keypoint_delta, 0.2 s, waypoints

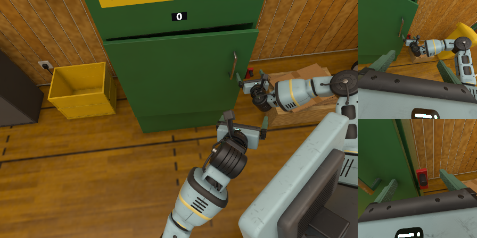R 319 897 746, -9 22 97, 99 -4 10, 110. L 182 623 340, 41 43 80, 91 -25 -33, 110. Camera 1567, -4 88 48, 100 5 0

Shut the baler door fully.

R494514529503474507503475503 L498500501502500497504502498
